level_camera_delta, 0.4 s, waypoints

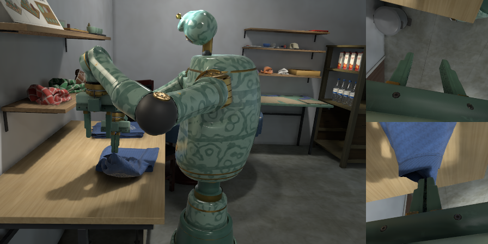R -260 422 1075, 1 96 -28, 100 0 4, 3. L -240 262 795, 0 100 0, 100 0 5, 47. Base. Camera 1397, 1 26 97, 100 -5 0

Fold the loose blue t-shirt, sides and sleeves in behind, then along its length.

R500539461495500499502 L500500500500500500500 B500500500
